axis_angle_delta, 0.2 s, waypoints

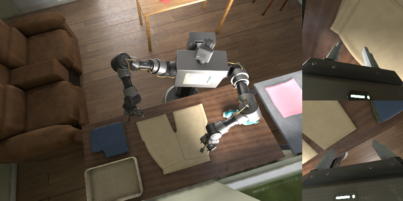R 419 -475 225, 0 0 -100, 0 -100 0, 110. L 608 77 114, 18 5 -98, -78 -61 -17, 60. Base. Camera 712 -255 1367, -35 -8 -93, -7 100 -7

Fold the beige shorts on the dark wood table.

right position: 0.0 0.0 0.0
left position: 3.1 1.0 -1.1; rotation: -0.18 -0.14 0.97 18.7; gripper: 5.5
base: 0.0 0.0 -0.1
